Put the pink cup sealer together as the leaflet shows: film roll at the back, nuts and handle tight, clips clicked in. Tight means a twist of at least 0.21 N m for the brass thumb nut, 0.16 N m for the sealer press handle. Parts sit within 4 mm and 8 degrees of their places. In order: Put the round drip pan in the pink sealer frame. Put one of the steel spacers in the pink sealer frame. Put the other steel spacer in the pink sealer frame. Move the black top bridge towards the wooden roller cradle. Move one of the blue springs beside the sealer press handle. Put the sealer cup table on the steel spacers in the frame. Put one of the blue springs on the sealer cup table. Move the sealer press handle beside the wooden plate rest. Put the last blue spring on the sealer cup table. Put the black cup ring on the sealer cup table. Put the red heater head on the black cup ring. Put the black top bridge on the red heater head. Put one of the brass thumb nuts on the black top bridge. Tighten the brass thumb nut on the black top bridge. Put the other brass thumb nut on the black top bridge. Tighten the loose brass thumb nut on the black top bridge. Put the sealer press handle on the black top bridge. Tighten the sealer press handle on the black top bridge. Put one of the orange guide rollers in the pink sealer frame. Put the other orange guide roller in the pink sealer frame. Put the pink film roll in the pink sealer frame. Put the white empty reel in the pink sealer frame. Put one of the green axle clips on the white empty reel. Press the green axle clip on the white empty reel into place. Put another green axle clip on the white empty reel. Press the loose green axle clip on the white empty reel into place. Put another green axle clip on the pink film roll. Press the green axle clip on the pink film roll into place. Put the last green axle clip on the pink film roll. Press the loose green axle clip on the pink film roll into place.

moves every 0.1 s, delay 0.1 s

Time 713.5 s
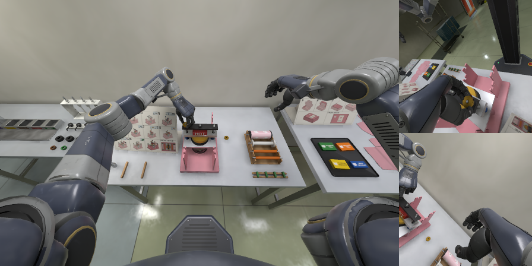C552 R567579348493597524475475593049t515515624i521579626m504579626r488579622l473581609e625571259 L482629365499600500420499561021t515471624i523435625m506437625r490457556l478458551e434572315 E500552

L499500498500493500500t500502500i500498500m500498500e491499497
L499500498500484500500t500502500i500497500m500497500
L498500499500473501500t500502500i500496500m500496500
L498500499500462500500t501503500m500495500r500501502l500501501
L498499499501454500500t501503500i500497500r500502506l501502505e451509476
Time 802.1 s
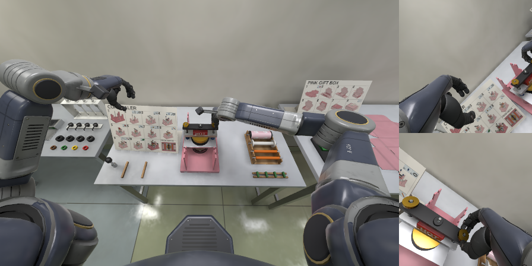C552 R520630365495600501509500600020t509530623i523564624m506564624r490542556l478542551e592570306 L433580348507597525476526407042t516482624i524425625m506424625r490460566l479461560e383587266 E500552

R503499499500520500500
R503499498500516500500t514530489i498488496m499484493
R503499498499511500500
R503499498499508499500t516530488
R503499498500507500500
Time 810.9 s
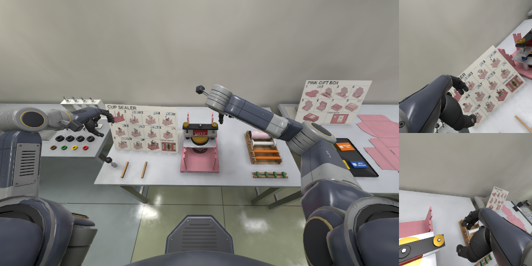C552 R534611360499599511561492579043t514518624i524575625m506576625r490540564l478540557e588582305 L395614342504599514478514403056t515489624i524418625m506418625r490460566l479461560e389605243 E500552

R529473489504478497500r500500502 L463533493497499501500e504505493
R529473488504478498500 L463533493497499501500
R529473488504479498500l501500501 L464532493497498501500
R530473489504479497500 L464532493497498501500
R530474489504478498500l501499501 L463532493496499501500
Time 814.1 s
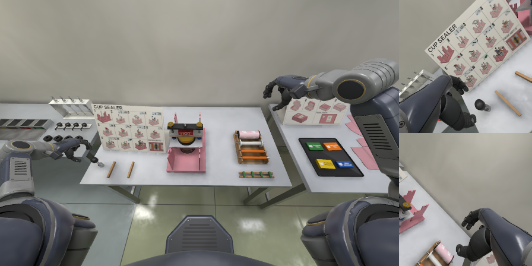C552 R568579349494597525475474593043t514518625i524575625m506576625r490540566l479539560e625579263 L351654334501600500482500402056t515489624i524418625m506418625r490460566l479461560e390604247 E500552

hold
hold
hold
hold
hold
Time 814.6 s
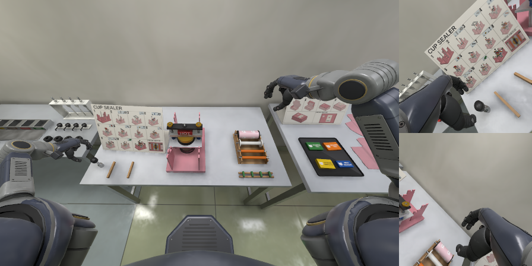C552 R568580349493597525475474593043t514518625i524575625m506576625r490540566l479539560e623579263 L350653334500600500482500402056t515489624i524418625m506418625r490460566l479461560e388604247 E500552

L500508500
L502516500
L502517500
L501512500
L501506500
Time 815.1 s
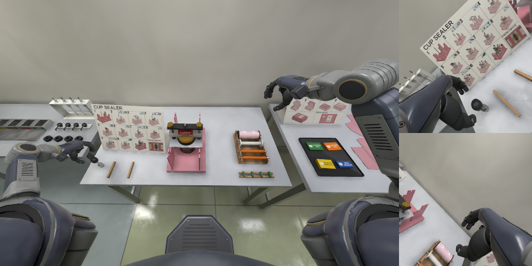C552 R568580349493597525475474593043t514518625i524575625m506576625r490540566l479539560e623579263 L350660335500600500482500402056t515489624i524418625m506418625r490460566l479461560e389605249 E500552

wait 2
L500499499
hold
L501501499t500494500i500504500m500504500
L501512499t500486500i500512500m500512500
L502523499i500512500
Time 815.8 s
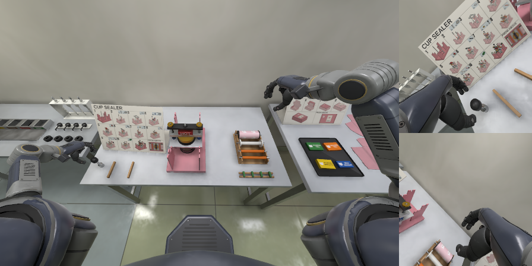C552 R568580349493597525475474593043t514518625i524575625m506576625r490540566l479539560e623579263 L350662335500600500482500402051t515486624i524420625m506420625r490460566l479461560e390606250 E500552

L502525500t500489500i500512500m500511500
L501520499t500490500i500511500m500511500
L501511499501500501500t501500500i500501500m500501500
Lt501493498i499502499m500502499r500500498l500500499
Lt502485495i499505498m500504498r500500497l501500497
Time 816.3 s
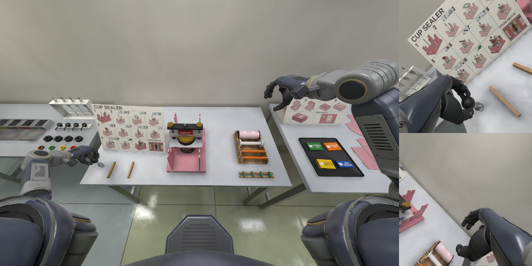C552 R568580349493597525475474593043t514518625i524575625m506576625r490540566l479539560e623579263 L351672335500600500482500402027t515475625i524433625m506433625r490460566l479461560e392608252 E500552

Lt502481494i499508498m500507497
L500500499i499509498m500508497r500500497l501499497
Lt501483495i498511497m500510497r500500497
Ll500500498
Lr500500497l500500498
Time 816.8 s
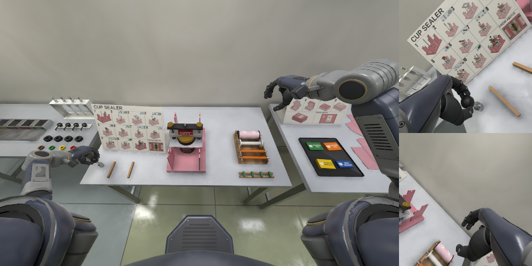C552 R568580349493597525475474593043t514518625i524575625m506576625r490540566l479539560e623579263 L351672335500600501482500402023t515472624i524433625m506433625r490460561l479460556e392608252 E500552

Li499510498l500500498
hold
L500497499r500499498l500499498
L502483500
L506466501500498500500e494495488
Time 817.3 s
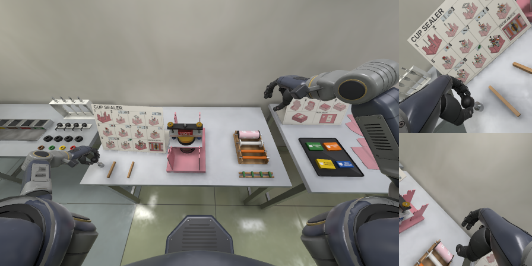C552 R568580349493597525475474593043t514518625i524575625m506576625r490540566l479539560e623579263 L351671335500600500482500402023t515472624i524434626m507433625r490460558l479459553e392608251 E500552

L516456503500495500500r500499499l500499499
L528456505500492500500
L538463507500489500500
L545470509500486500500r499499499l500500499
L548473511500485499500e508509496
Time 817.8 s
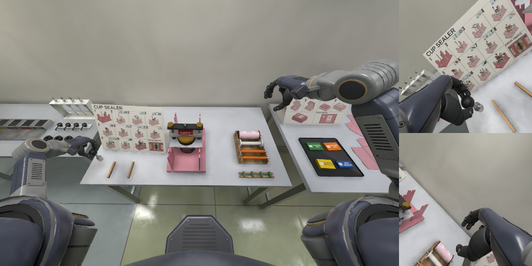C552 R568580349493597525475474593043t514518625i524575625m506576625r490540566l479539560e623579263 L364650338499600500497500400023t515472624i524434626m507433625r490459557l478458551e394611242 E500552

L548474511500485499500e506506502
L548475510500486499500e506506508
L548475510500486499500e505504514
L548475511500485500500e503502521
L548475511500485500500e502499527
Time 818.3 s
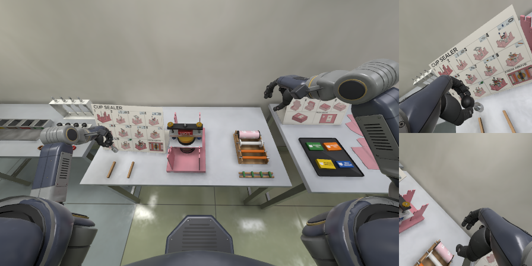C552 R568580349493597525475474593043t514518625i524575625m506576625r490540566l479539560e623579263 L390637344500600500524500403023t515472624i524434626m507433625r490458556l478458551e397614247 E500552

L548476511500485499500e501496533
L548475510500485499500e501492539
L548475510500485500500e503489545
L547475510500485500500e507486550
L548475510500486500500e512483553
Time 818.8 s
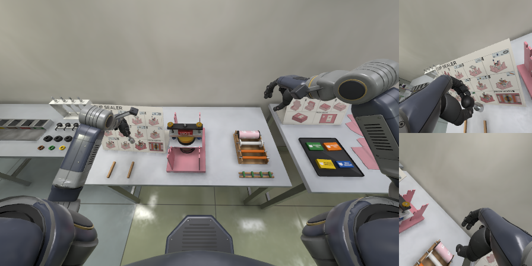C552 R568580349493597525475474593043t514518625i524575625m506576625r490540566l479539560e623579263 L417623350499600500551501414023t515472624i524434626m507433625r490458556l478458551e399610269 E500552

L548475510500486500500e519481554
L548476510500485499500e526479554
L547476511500486499500e520465552
L543478509500488500500e504439548
L537480507500489500500e500426541
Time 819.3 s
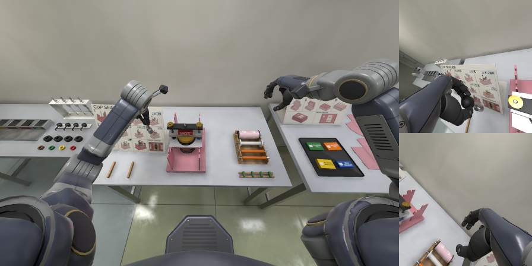C552 R567580349493597525475474593043t514518625i524575625m506576625r490540566l479539560e622579262 L443610357500600500571501430023t515472624i524434626m507433625r490458556l478458551e407591297 E500552

L535480507499488499500e512428536
L540478508499487499500e528433533
L545476509500485499500e542436530
L548476510500485500500e552443523
L546484510500486500500e555459516
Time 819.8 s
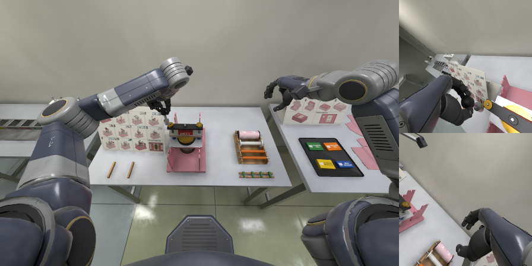C552 R568580348493597525475474593043t514518625i524575625m506576625r490540566l479539560e623579262 L465599362499600500587501450023t515472624i524434626m507433625r490458556l478458551e424555314 E500552

L539503508501488499500e548478510
L527519505501491499500e534493505
L512523502e518498502
L502519500e508498501
L498509499
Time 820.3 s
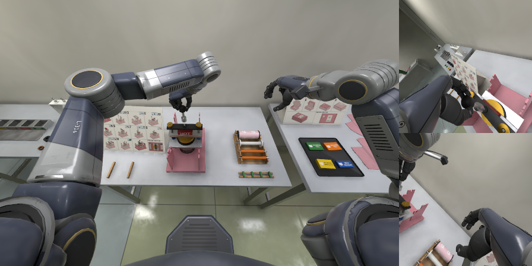C552 R567580348493597525475474593043t514518625i524575625m506576625r490540566l479539560e622579262 L480604365499600500594501465023t515472624i524434626m507433625r490458556l478458551e439549316 E500552

hold
L499499498
hold
hold
hold
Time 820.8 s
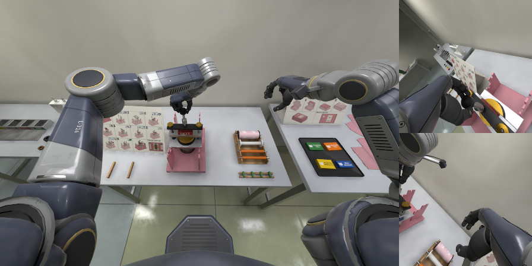C552 R567580348493597525475474593043t514518625i524575625m506576625r490540566l479539560e622579262 L481606365500600500594500465023t515472624i524434626m507433625r490458556l478458551e439549316 E500552

hold
L497499498
hold
hold
L499499499
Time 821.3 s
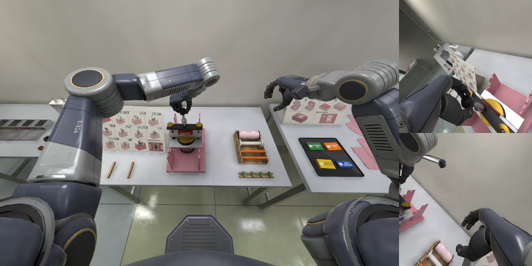C552 R567580348493597525475474593043t514518625i524575625m506576625r490540566l479539560e622579262 L480606365500600500594500465023t515472624i524434626m507433625r490458556l478458551e439549316 E500552

hold
Le503492499
Lt503483495i498510496r500499500e505480497
Le507476496
Le508476495
Le511475494
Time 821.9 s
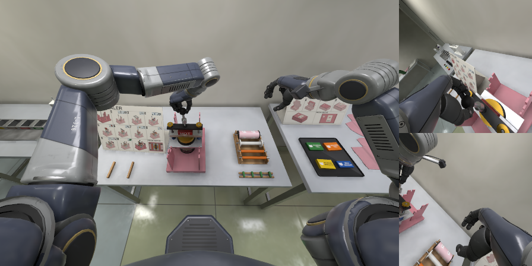C552 R567580348493597525475474593043t514518625i524575625m506576625r490540566l479539560e622579262 L480606365499600500594501465023t516472624i524434625m507434625r490457556l478458551e441539315 E500552

L499499499e512476493
Le513479493
Le510486495
Lt500483495
hold
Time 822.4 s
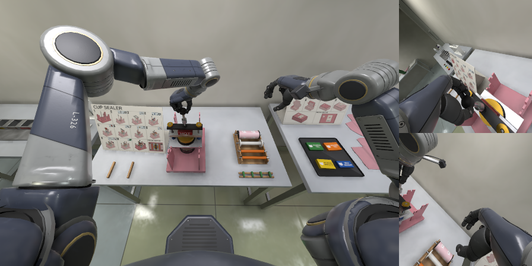C552 R567580348493597525475474593043t514518625i524575625m506576625r490540566l479539560e622579262 L480606365500600500594500465023t516472624i524434625m507434625r490457556l478458551e446530312 E500552

hold
hold
L499502498499499500500
L499504498498499500500
L499505498498500500500
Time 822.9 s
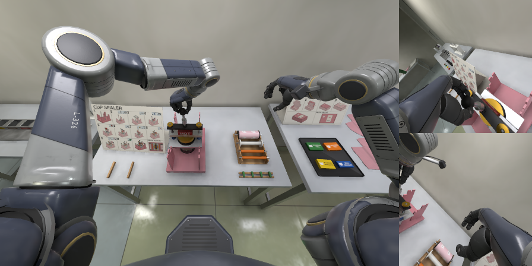C552 R567580348493597525475474593043t514518625i524575625m506576625r490540566l479539560e622579262 L480607365499600498594500466023t515472624i524434625m507434625r490457556l478458551e446531312 E500552

L499505498
L499505498
L499505498
L499504499
hold
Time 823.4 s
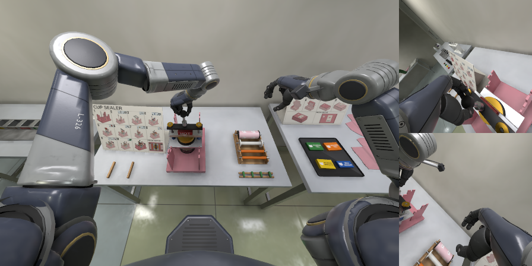C552 R567580348493597525475474593043t514518625i524575625m506576625r490540566l479539560e622579262 L480610365499600498594500465023t515473624i524434624m507434625r490457556l478458551e447533313 E500552

L499499498
hold
hold
hold
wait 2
Le499505502
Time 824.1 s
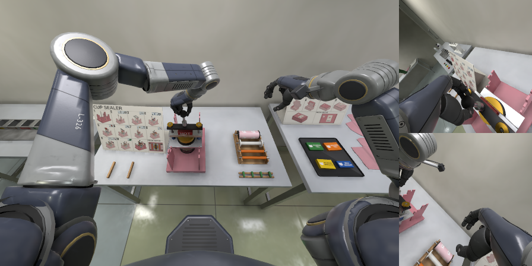C552 R567580348493597525475474593043t514518625i524575625m506576625r490540566l479539560e622579262 L481610365499600498594500465023t515473624i524434624m507434625r490457556l478458551e447533313 E500552

Li498509498e495515505
Le491522507
L499499498500500500500e489530509
Le491528507
L499500498500500500500e492528505
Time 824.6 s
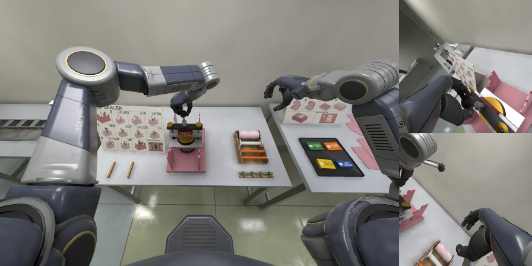C552 R567580348493597525475474593043t514518625i524575625m506576625r490540566l479539560e622579262 L481610365499600497594500465023t515472624i524434625m507434625r490457556l478458551e442543315 E500552

Le493529504
Le495529503
Le498523502
hold
hold
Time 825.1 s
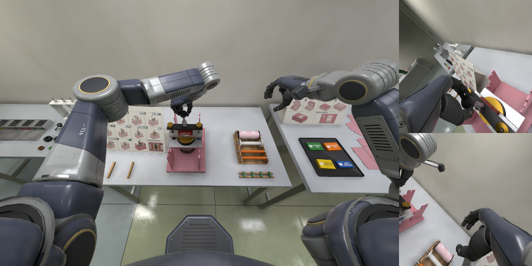C552 R567580348493597525475474593043t514518625i524575625m506576625r490540566l479539560e622579262 L481610365499600497594500465023t515472624i524434625m507434625r490457556l478458551e440555317 E500552

L499499498500502500500
L499499498500513500500t501474491i498513496m499513494e492487498
L499499498500526500500t501472490i498514496m499514494
L498499498500539500500t501471489i498516495m499515493e469487493
L498500498500548500500m500515494
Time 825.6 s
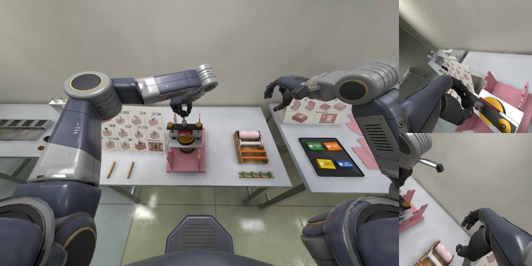C552 R567580348493597525475474593043t514518625i524575625m506576625r490540566l479539560e622579262 L481610365498600498581500441023t516472624i524434625m506434625r490457556l478458551e431549315 E500552

L498500498500551500500
L498500498499552499500
L498500498499552499500
L498500498500551500500e459507478
L498500498501548500500
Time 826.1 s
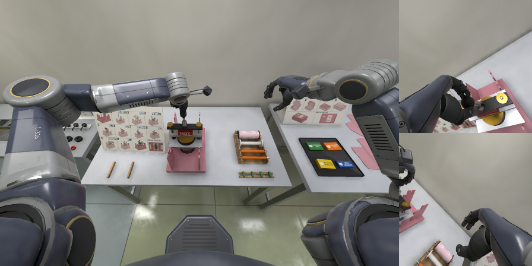C552 R567580348493597525475474593043t514518625i524575625m506576625r490540566l479539560e622579262 L481610365497600499498499400022t515472624i524435625m507434625r490457556l478458551e407551305 E500552

L498500498500544499500
L498500499500541499500e484517489
L498500499500539499500
L498500499500539499500
L498500499500540500500
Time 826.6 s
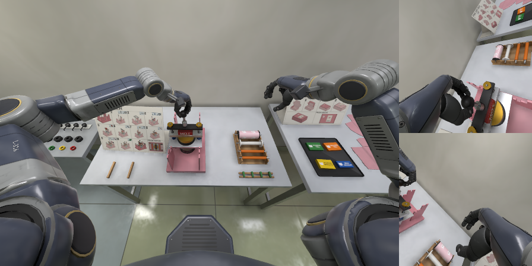C552 R568580348493597525475474593043t514518625i524575625m506576625r490540566l479539560e622579262 L480610365498600502427500432022t515472624i524434625m507434625r490457556l478458551e399561300 E500552

L498500499500542500500e513518509
L498500499499545500500
L498500500500548500500e533508522
L498500500500551500500
L499500499500552500500e553494527
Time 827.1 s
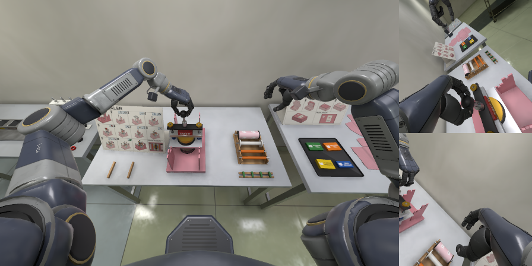C552 R567580348493597525475474593043t514518625i524575625m506576625r490540566l479539560e622579262 L480610365500600503400500509022t515472624i524434625m507434625r490457556l478458551e413567309 E500552

L499500499500547500500
L499500499500537500500
L499500499500524501500
L499500499500511501500
hold
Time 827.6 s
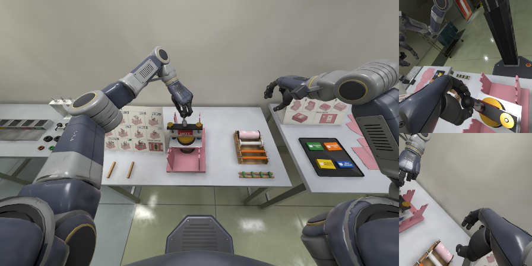C552 R567580348493597525475474593043t514518625i524575625m506576625r490540566l479539560e622579262 L480610365502600502428501570022t515472624i524435625m507434625r490457556l478458551e433563316 E500552

hold
hold
Lt501484496i499508498m499509497
L499500498501498500500t500498500i500501500m500501500
L499500498501496500500t500501500i500499500m500499500
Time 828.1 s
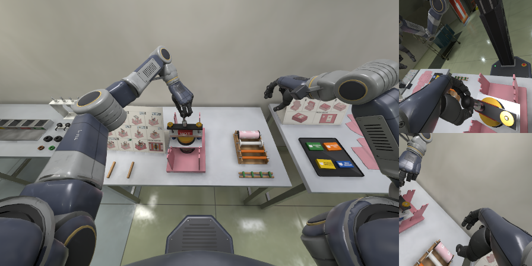C552 R567580348493597525475474593043t514518625i524575625m506576625r490540566l479539560e622579262 L480610365502600502428500569024t515473624i525434625m506434625r490457556l478458551e433563316 E500552

L499500499500493500500t500502500i500497500m500497500
L499500499500484500500t500503500i500496500m500496500e481501496
L499500499500473500500t501505500i500495500m500495500r500501502l500501501
L498499498500461500500i499496500m500497500l500502504
L498499497500452499500i499498500m500499500r500502506l501503504e449509476
